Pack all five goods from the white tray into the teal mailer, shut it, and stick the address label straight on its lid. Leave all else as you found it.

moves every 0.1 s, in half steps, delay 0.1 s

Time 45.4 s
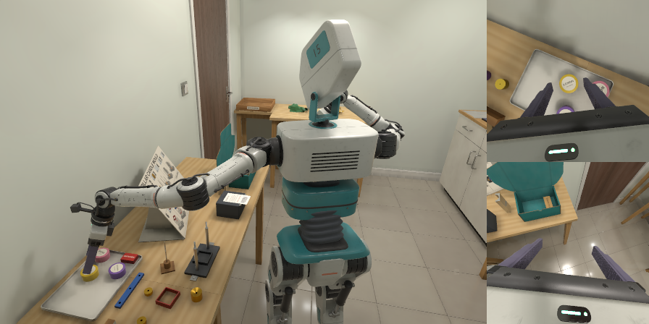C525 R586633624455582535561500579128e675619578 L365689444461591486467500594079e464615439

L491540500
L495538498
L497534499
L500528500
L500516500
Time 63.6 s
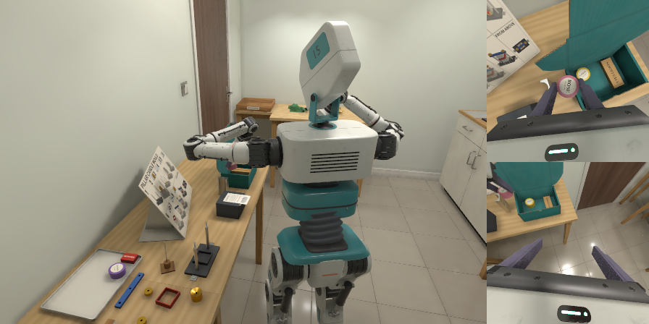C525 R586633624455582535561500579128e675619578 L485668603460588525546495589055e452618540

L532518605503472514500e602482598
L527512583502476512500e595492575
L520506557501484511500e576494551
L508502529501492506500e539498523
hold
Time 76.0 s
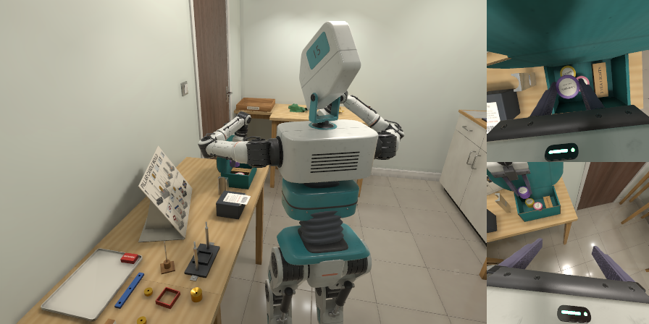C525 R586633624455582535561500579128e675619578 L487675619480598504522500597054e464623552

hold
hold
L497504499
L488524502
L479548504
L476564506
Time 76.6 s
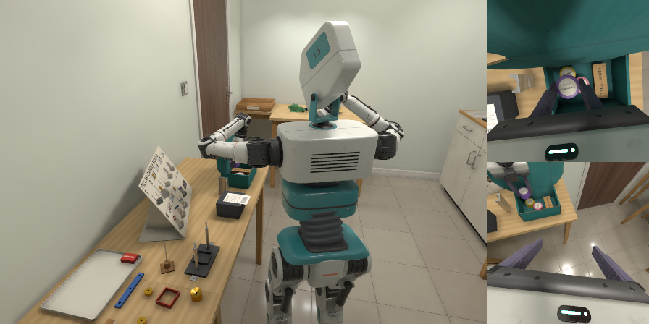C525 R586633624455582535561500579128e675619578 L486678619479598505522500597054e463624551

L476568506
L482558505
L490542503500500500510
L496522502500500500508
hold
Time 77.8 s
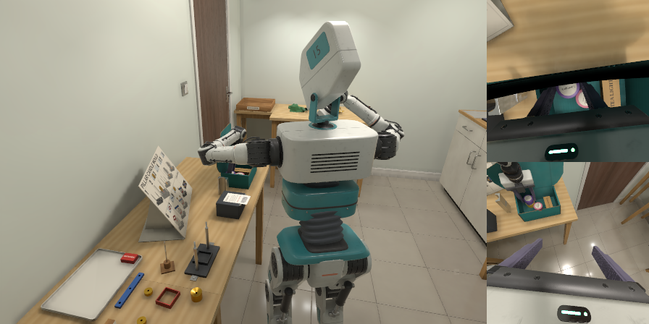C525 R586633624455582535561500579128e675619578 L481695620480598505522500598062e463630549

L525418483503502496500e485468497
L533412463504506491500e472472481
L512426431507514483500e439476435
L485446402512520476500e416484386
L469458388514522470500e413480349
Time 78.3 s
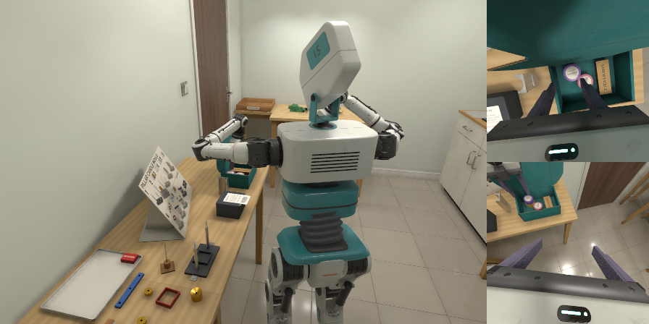C525 R586633624455582535561500579128e675619578 L486674612487599510528494596062e455623543

L464464383511522469500e426458331
L463468384509522470500
L460474383508522471500
L455478382505520475500
L453480383503520476500e526408345
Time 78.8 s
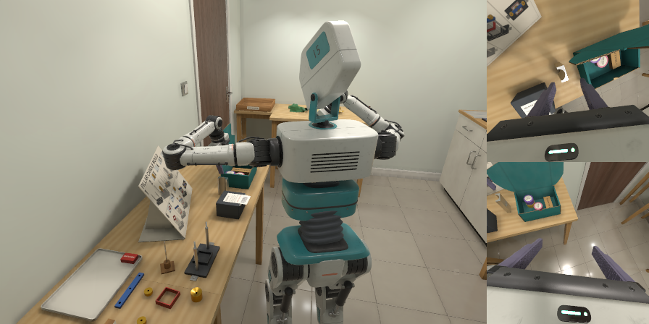C525 R586633624455582535561500579128e675619578 L476665580516596521542474587062e438609496

L453482383501520479500
L450482382500518482500
L449484380499516485500
L451484379498516488500
L451484379496518488500
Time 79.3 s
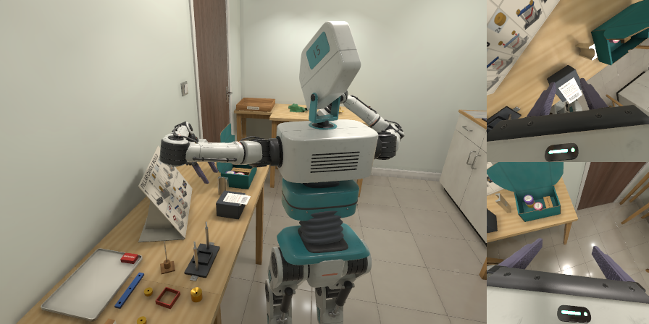C525 R586633624455582535561500579128e675619578 L462660547537591519551463578062e449589461

L448484378495518491500e538494451
L446482379495518494500
L446482377494518497500
L441486377496520500500
L435492383499520503500
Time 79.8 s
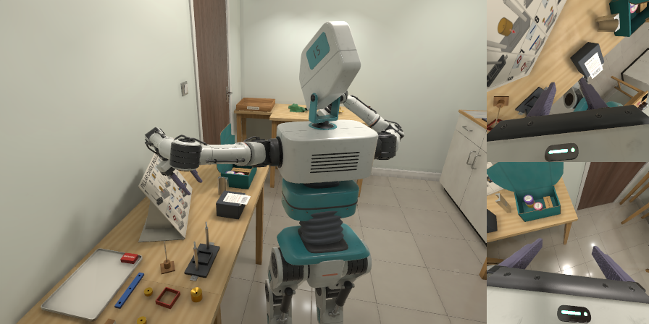C525 R586633624455582535561500579128e675619578 L448655514547588510560460569062e460586446

L423506391505524506500
L413520401511528512500
L404536415518532518500
L399550426525536523500
L402562436530540527500
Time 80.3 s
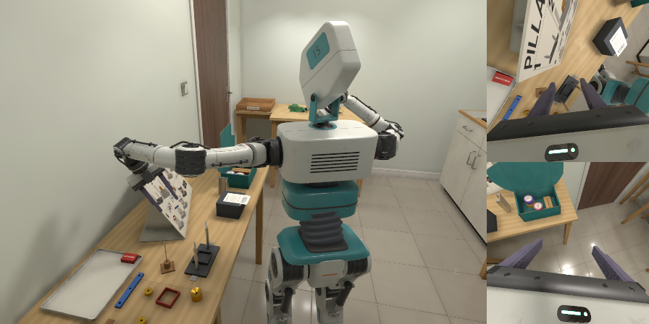C525 R586633624455582535561500579128e675619578 L427658486542590510577459548062e464590442

L407568442532540531500
L413572446532538535500
L421572447531536538500
L428568452526534538500
L436562459524532537500
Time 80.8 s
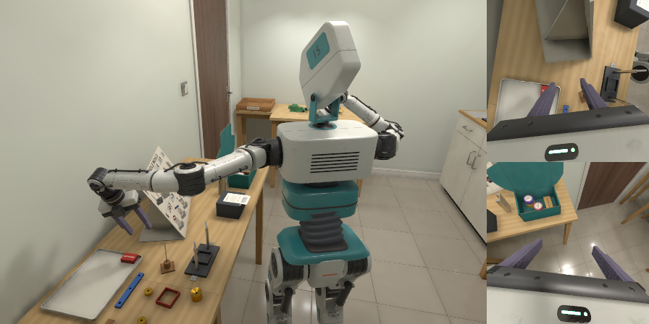C525 R586633624455582535561500579128e675619578 L403676470522593528597476505062e463606440

L449550468517524529500
L466534477513516520500
L483516489506508512500
hold
L499500498
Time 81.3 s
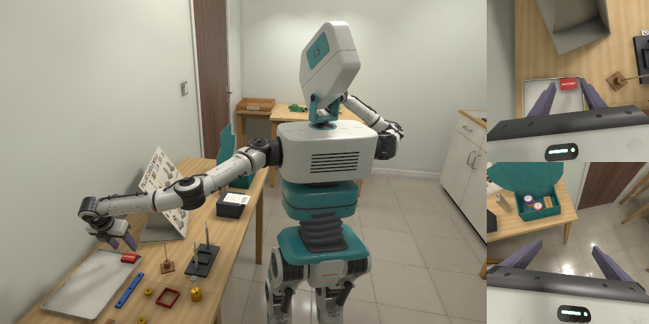C525 R586633624455582535561500579128e675619578 L392687463507591541599500483062e461617442

hold
L498504501
L499524507
L500546513
L499550512
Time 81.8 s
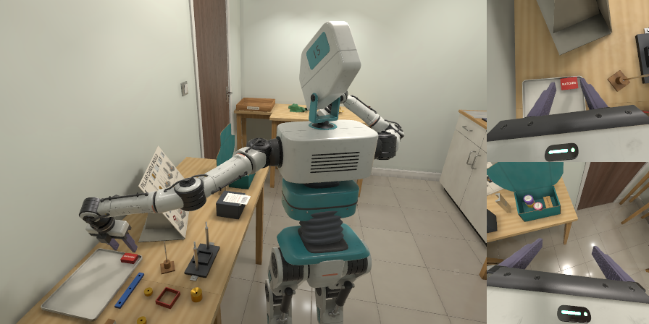C525 R586633624455582535561500579128e675619578 L392690463507591540599500484062e462618442

L498544505
L496528502
L491514500
L491510500
L496512500
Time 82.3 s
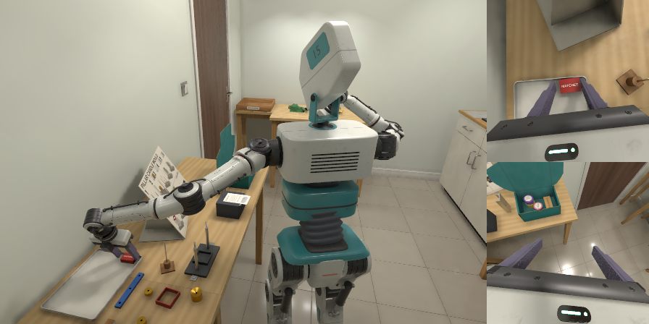C525 R586633624455582535561500579128e675619578 L391699465507591541599500484062e460623445

L498508501
hold
L500500500
L500500500500500500485
hold
L500500500
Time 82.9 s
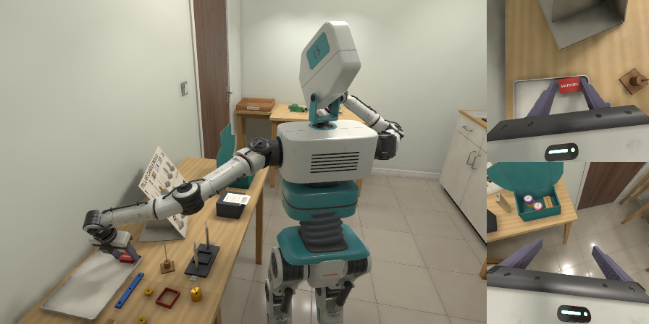C525 R586633624455582535561500579128e675619578 L390701465507591540599500484062e459624447

hold
hold
hold
L500496500
L500472500
L500446500
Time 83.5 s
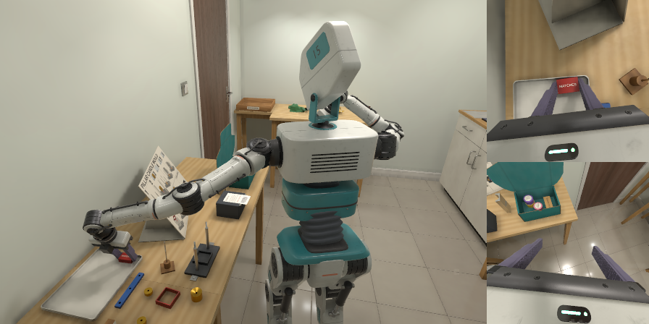C525 R586633624455582535561500579128e675619578 L390701465507591540599500483052e459624447

L502440499
L502450499
L500472500
hold
hold
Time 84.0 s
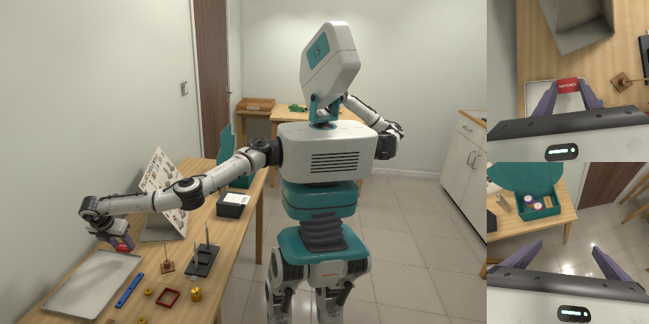C525 R586633624455582535561500579128e675619578 L390688465507591540599500484052e460618443

hold
L522480507495510496500
L544456516490520489500e507458487
L566436522485524485500
L583424529483528480500
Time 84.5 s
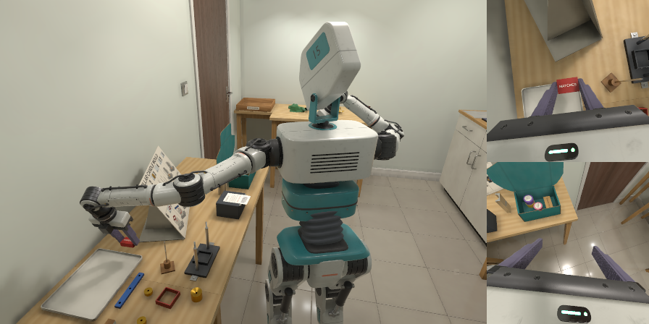C525 R586633624455582535561500579128e675619578 L397682467515593534596494474052e461613442

L593422533482528478500
L596426538482524478500e514438493
L599430543485518483500e518436491
L597438553488514486500e522448491
L588448569493510490500
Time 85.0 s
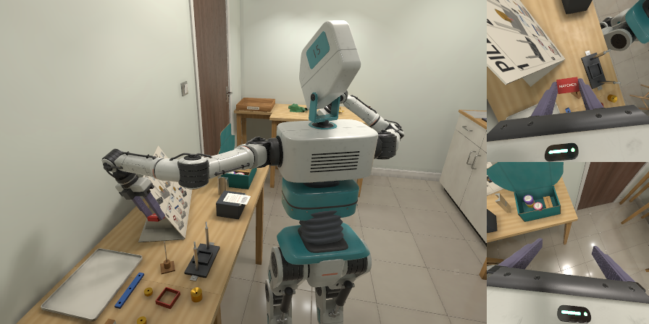C525 R586633624455582535561500579128e675619578 L423661478535593512586473457052e466596438

L575458588499508494500
L559472605504504500500
L545486618509498504500
L540496626513490507500e480516513
L538504626517484511500e480526513
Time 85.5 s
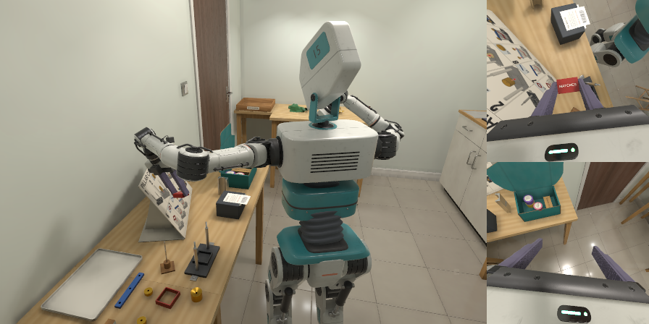C525 R586633624455582535561500579128e675619578 L440653505535593511585473454052e466591439

L540508626521478514500
L543510626519474515500
L548514624516468514500
L551516620515464512500
L555516616514462509500e460496548
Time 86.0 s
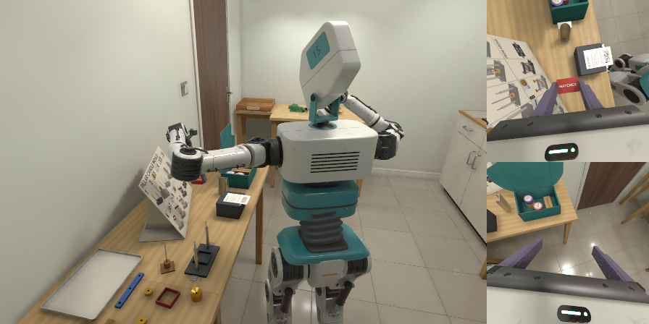C525 R586633624455582535561500579128e675619578 L453657538517594530596491473052e460593444

L556518613510460506500e445500571
L558520612508458503500e434512599
L560520611505456502500e428534630
L561518608504456500500e434560656
L559518605504456498500
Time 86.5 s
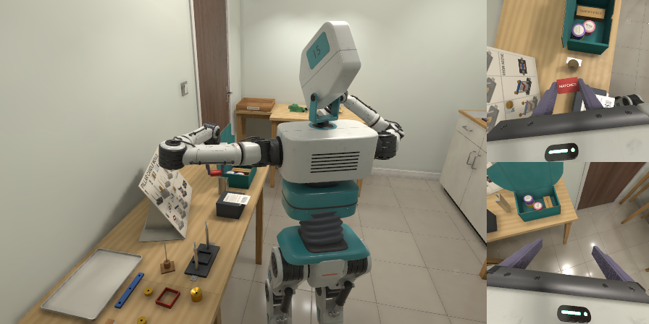C525 R586633624455582535561500579128e675619578 L469662568499593538599497512052e444596468

L553518603502454499500
L550520605500452500500
L545520609499452503500
L540518612499452503500
L535518615499450503500
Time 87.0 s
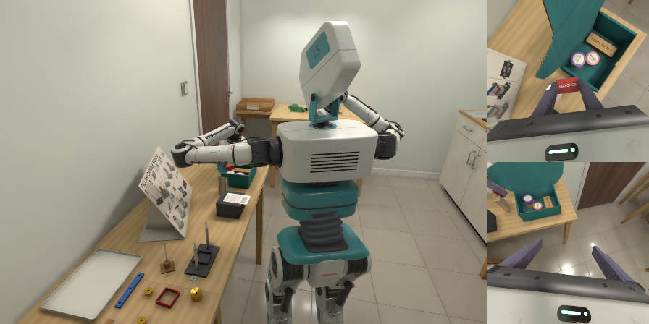C525 R586633624455582535561500579128e675619578 L483668598482593533584497553052e442618518

L530518615500450504500
L527518614500450504500
L525518613502450504500
L522516603502454504500e601490587
L520512591504460503500e599480575
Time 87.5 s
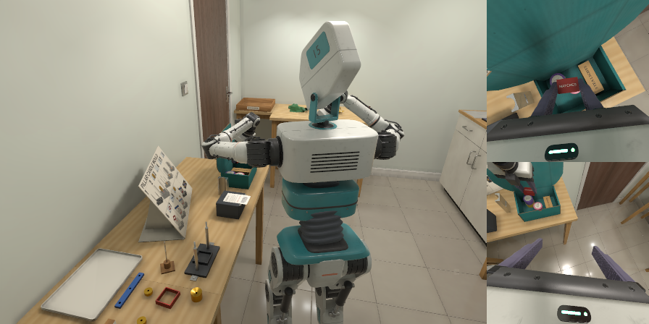C525 R586633624455582535561500579128e675619578 L491673629466592518549502587052e467625555

L517510581505464502500
L513510565505470502500
L509506547503478501500
L502502526503490501500
L498500510
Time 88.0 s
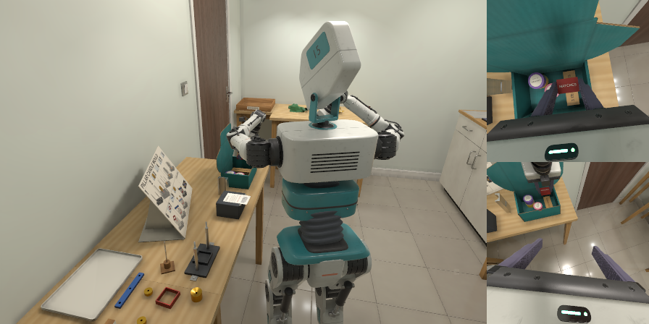C525 R586633624455582535561500579128e675619578 L495675646460591508522501598052e494620570

hold
hold
hold
L494528501
L486556503
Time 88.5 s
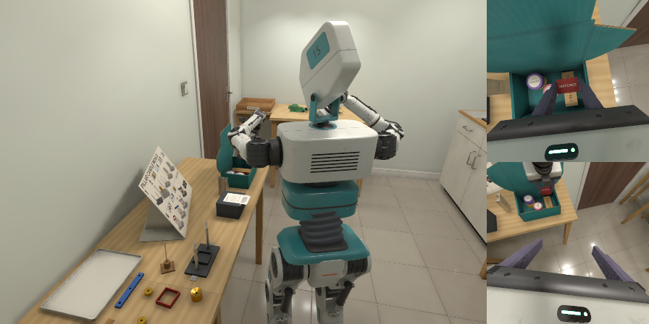C525 R586633624455582535561500579128e675619578 L495676647460591509522500597052e495620571

L484570504
L488572502
L492562502
L496544502502500499510
L498524501502500499508
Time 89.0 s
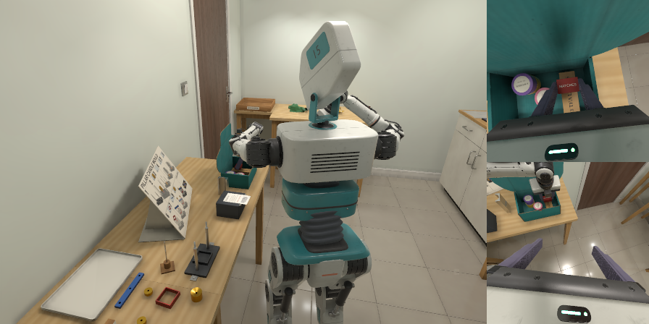C525 R586633624455582535561500579128e675619578 L492694647460591509522500597052e497627569

hold
L500500500
hold
hold
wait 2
R524500503 L500472500
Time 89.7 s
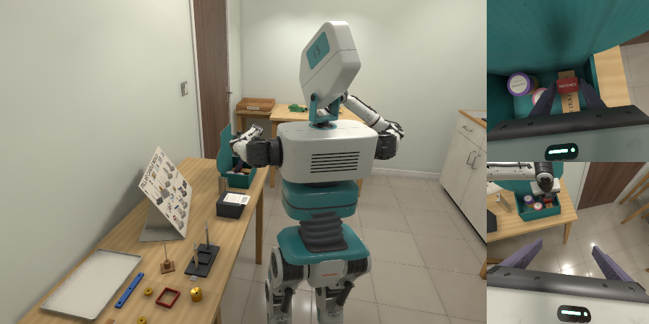C525 R586633624455582535561500579128e675619578 L491696647460591509522500598060e497629569

R550500506 L504442498
R569500507 L519416493500504500500e479466504
R573500510 L533408485501510502500e473464500
R559500510 L543422473503522505500
R541500506 L550444461504536507500
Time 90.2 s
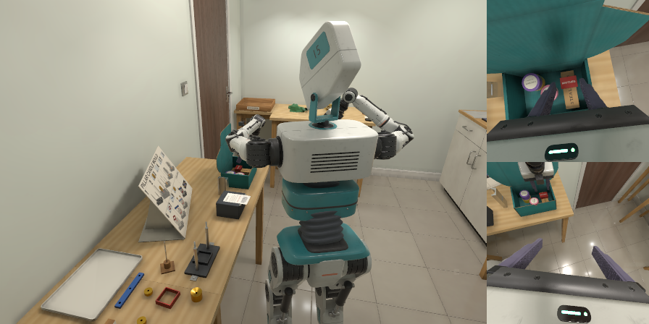C525 R600633626454582535561500579128e684620571 L495679646460591512526499597060e492622569

R526500502 L556454451504546507500
L562452445504552507500
L567448443506554508500e458478484
L572448443507554510500e460450487
L570450444505554509500e468440490
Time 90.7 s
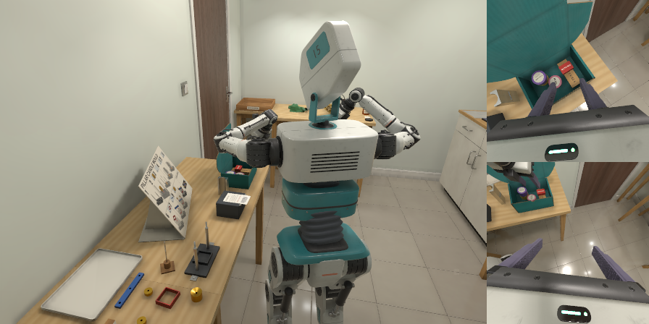C525 R606633627454582535561500579128e688620568 L512664632464587535565497576060e478621563

L566454445504552507500e475438491
L557462453503542505500e486454494
L543472466502530504500
L527482482499520503500
L510494493
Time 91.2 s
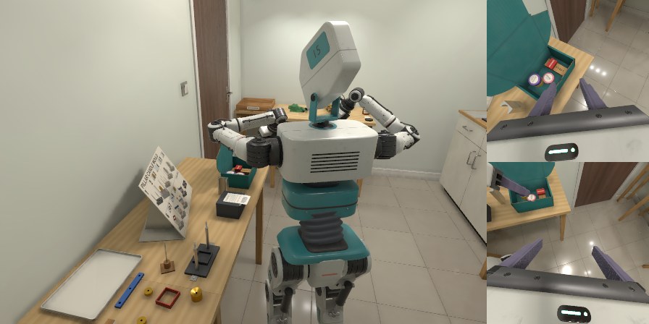C525 R606633627455582535561500579128e688619568 L528652619477582552591499542060e473608561

L502500499500502500500
hold
hold
L500500500 B500500497
B500500487
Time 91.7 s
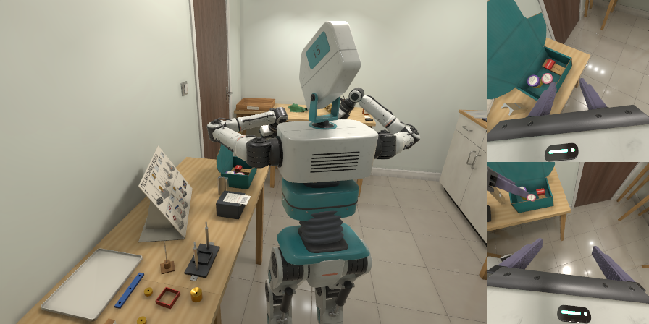C525 R606633627455582535561500579128e688620568 L529651618478582553592500538060e472607561

B500500474
R504500500 L503500501 B500500461
L504500500 B500500449
B500500440
B500500434
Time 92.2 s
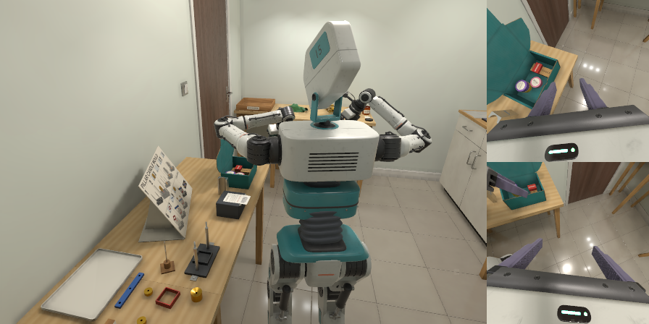C525 R622633622459582540570500572128e696619554 L544651623485582555596500527060e481607573

R502500499 B500500430
B500500428
B500500429
B500500433
B500500440
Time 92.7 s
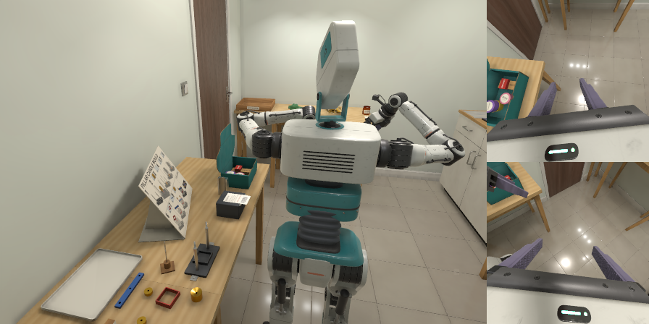C525 R655633605471582549586500550128e709620520 L581651626500582557600500500060e507607596

R498500501 B500500450
B500500461
B500500473
R498500501 L498500501 B500500486
R497500504 L496500502 B502500497
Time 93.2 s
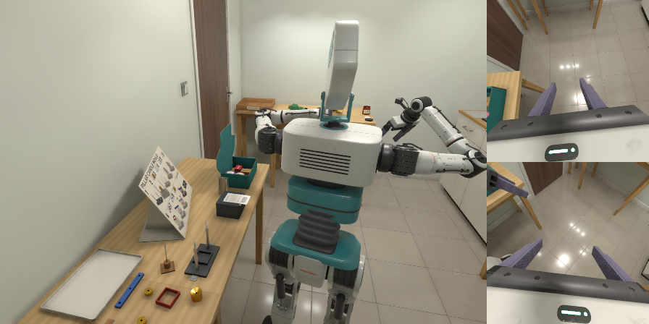C525 R674633590480582554594500534128e711620496 L604651624510582557598500483060e526607607

B509500501
B518500502
B528500502
B536500502
B543500502
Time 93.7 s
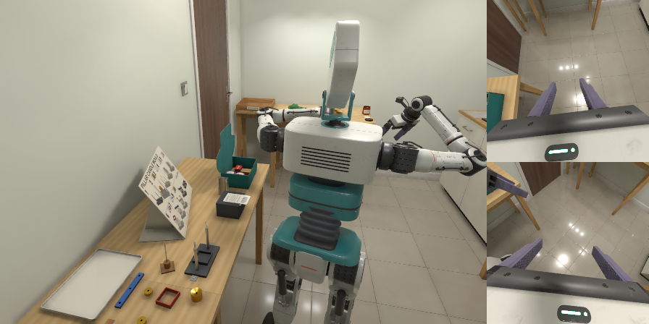C525 R677633596481582554594500534128e714620503 L607651630510582557598500482060e529607614

B550500502
B556500503
R501502502 B560500503
B563500503
B566500504
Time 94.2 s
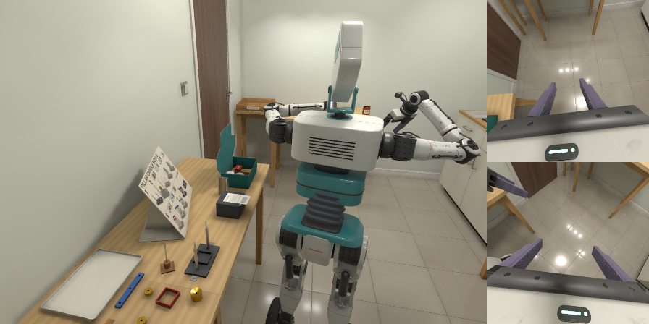C525 R688633624480582554594500535128e727620530 L618651657510582557599500483060e540607639

B568501504
B568501504
L500500500 B566500504
B563500503
B560500503
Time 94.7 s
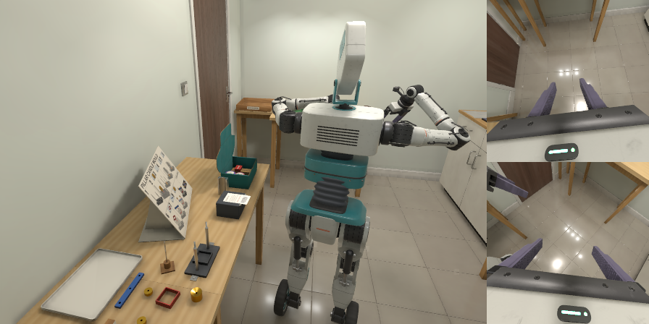C525 R702633660479582553593500536128e742620567 L631651692509582557599500485060e554607673

B556500503
B550500503
B543500502
B536500502
B528500502
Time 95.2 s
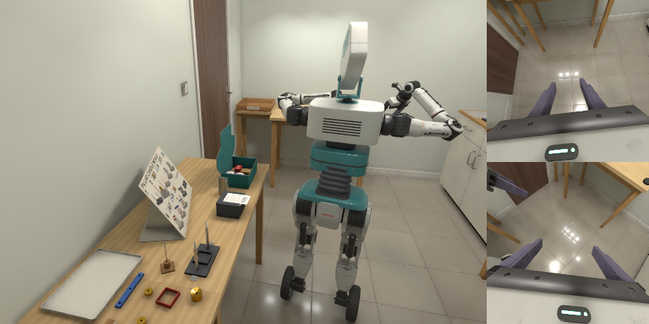C525 R713633688479582553593500537128e754620595 L642651719508582557599500486060e565607699

B519500501
B510500500
B503500501
B500500505
B499500511
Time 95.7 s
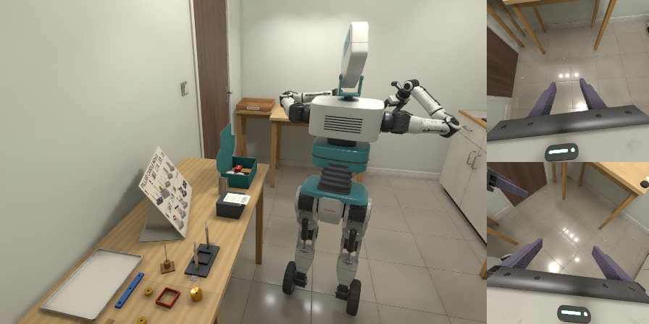C525 R716633697478582553593500538128e757620605 L645651728508582557599500486060e568607708

B500500517
B501500523
R498500501 B501500529
L498500501 B500500534
B500500539
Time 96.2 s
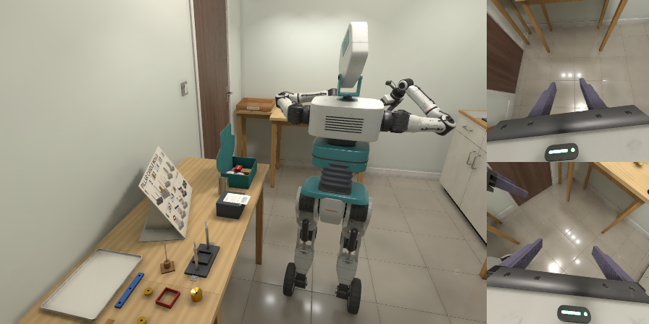C525 R708633703475582551590500544128e756620614 L635651729504582557600500494060e560607703

B500500544
B500500549
B500500554
R498500501 B500500559
L497500499 B500500563
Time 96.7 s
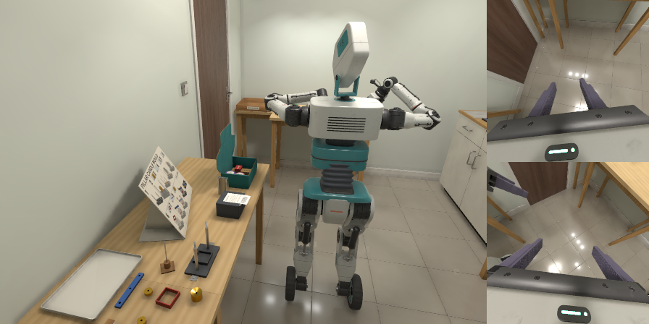C525 R687633717466582546580500560128e750620638 L611651729493582557599500512060e541607690

B500500566
B500500570
B500500573
B500500575
B500500578
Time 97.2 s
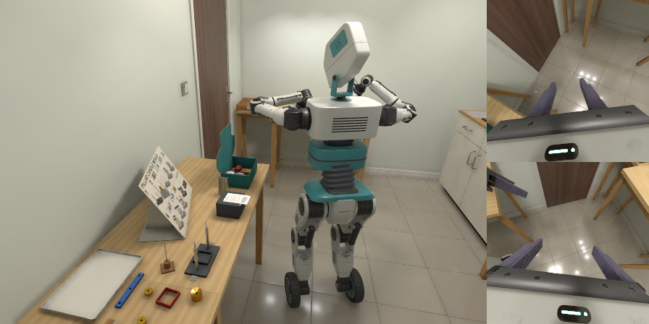C525 R653633729455582535562500579128e735620670 L576651721479582553593500537060e519607665

B500500580
B500500581
B500500582
B500500583
L500500500500498500500 B500500583
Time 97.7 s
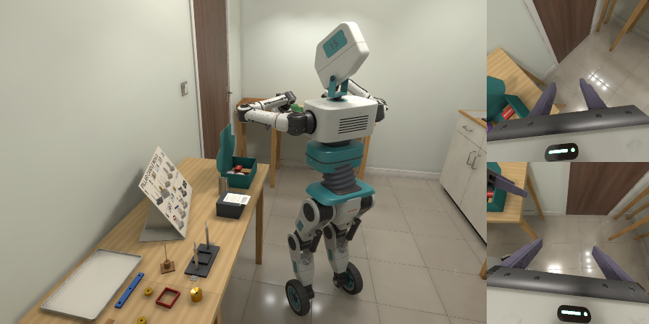C525 R610633732446582519534500594128e706620701 L540651700463582544577500564060e502608630

B500500583
B500500582
B500500581
B500500580
B500500578
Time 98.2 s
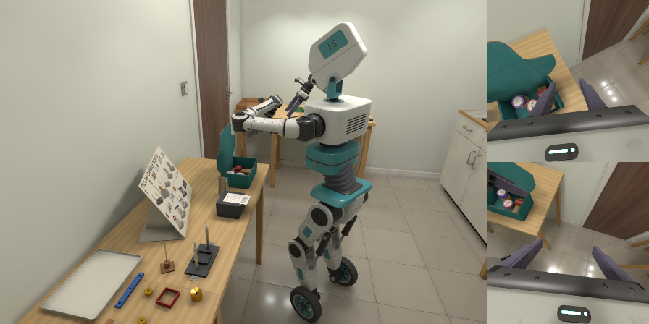C525 R567633721443582501503500600128e668620722 L510651668451582530552500585060e498608590

B500500575
B500500572
B500500569
B500500566
B500500563
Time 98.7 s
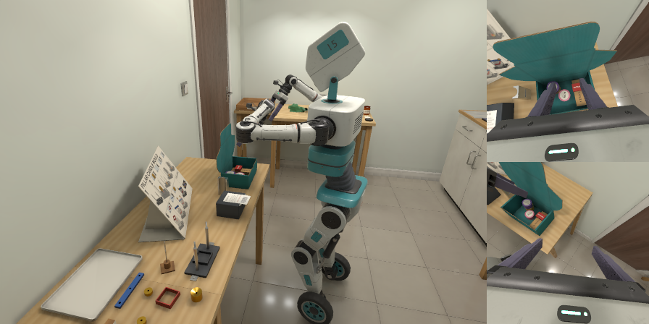C525 R534633700445582485474500597128e630620729 L494651633445582515525500597060e505608554

B500500558
B500500553
B500500549
L501500502 B500500545
B500500539
